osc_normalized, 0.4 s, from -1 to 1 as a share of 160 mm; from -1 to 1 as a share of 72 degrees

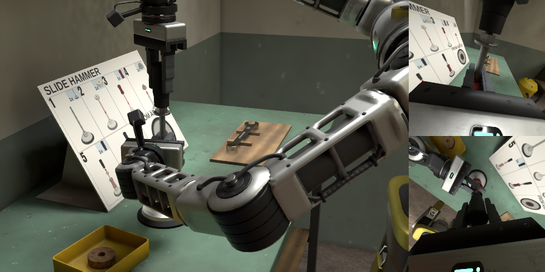R 499 -5 285, 0 0 -100, 79 -62 0, 36. L 500 -22 167, 8 -100 -2, -100 -8 0, 12. Base. Camera 176 963 546, 22 -91 -34, -97 -24 -1

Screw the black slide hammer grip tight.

[0.000, -0.001, -0.003, 0.001, 0.005, -0.652, 0.54, 0.000, 0.000, 0.000, 0.000, 0.000, 0.000, 0.99, 0.000, 0.000, 0.000]
